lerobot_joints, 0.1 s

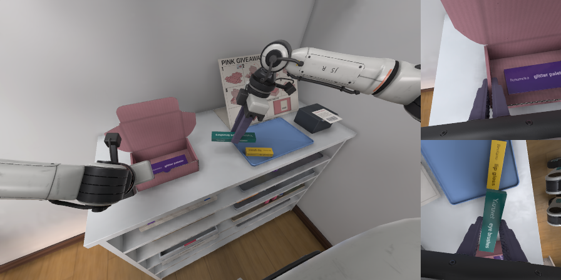R joints 100 60 -93 101 -80 80 -25, 494 -264 101, 14 22 -97, -91 42 -4, 35. L joints 110 19 -125 119 -130 68 -65, 511 81 29, 65 2 -76, 3 -100 0, 6. Torso joints 272. Base. Head -22 42. Camera 147 -31 448, 69 -28 -67, -37 -93 0
{"right_j1.pos": 100.1, "right_j2.pos": 60.2, "right_j3.pos": -93.3, "right_j4.pos": 100.7, "right_j5.pos": -79.6, "right_j6.pos": 80.0, "right_j7.pos": -25.1, "right_grip.pos": 27, "left_j1.pos": 110.2, "left_j2.pos": 19.2, "left_j3.pos": -125.2, "left_j4.pos": 118.8, "left_j5.pos": -129.7, "left_j6.pos": 67.5, "left_j7.pos": -64.7, "left_grip.pos": 5, "t1.pos": 272.4, "forward.pos": 0.0, "left.pos": 0.0, "turn_left.pos": 0.0, "pan.pos": -22.0, "tilt.pos": 42.1}

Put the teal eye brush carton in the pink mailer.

{"right_j1.pos": 98.6, "right_j2.pos": 51.2, "right_j3.pos": -91.3, "right_j4.pos": 99.4, "right_j5.pos": -77.7, "right_j6.pos": 80.3, "right_j7.pos": -30.8, "right_grip.pos": 24, "left_j1.pos": 110.1, "left_j2.pos": 19.3, "left_j3.pos": -125.3, "left_j4.pos": 118.4, "left_j5.pos": -129.1, "left_j6.pos": 66.9, "left_j7.pos": -65.3, "left_grip.pos": 2, "t1.pos": 272.2, "forward.pos": 0.0, "left.pos": 0.0, "turn_left.pos": 0.0, "pan.pos": -22.0, "tilt.pos": 42.1}
